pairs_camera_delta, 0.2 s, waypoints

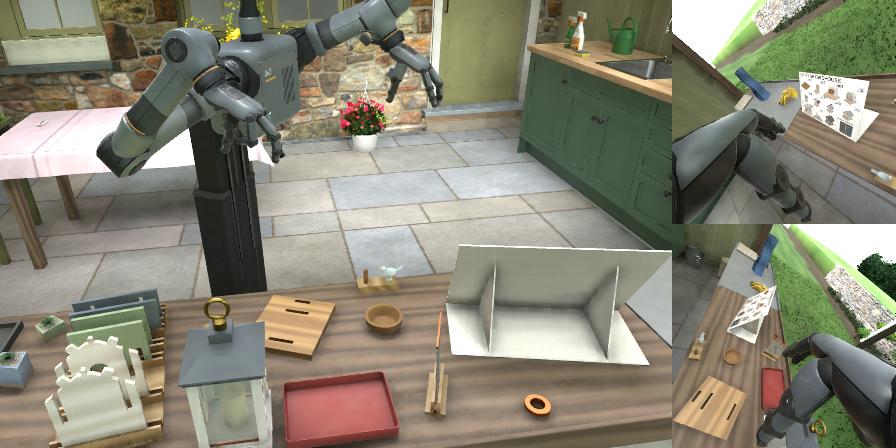R -169 -146 1025, 3 88 47, 92 15 -35, 96, tips 17 -13 122, 29 106 123, 6 107 125, -13 40 70. L 193 -314 1301, 3 88 47, -92 -15 35, 96, tips 17 13 122, 29 -106 123, 6 -107 125, -18 -107 121. Base. Camera 1640, -3 -88 -47

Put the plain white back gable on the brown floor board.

R: position x=-3 y=+4 z=-2 rotation rx=+0.0 ry=+0.4 rz=+0.2 thumb thumb_x=+0 thumb_y=+4 thumb_z=+1 index index_x=+0 index_y=-3 index_z=+1 middle middle_x=+0 middle_y=-4 middle_z=+0 ring ring_x=+0 ring_y=+0 ring_z=-3 | L: position x=+0 y=+0 z=+0 | base forward=+0 left=+0 turn_left=+0.0
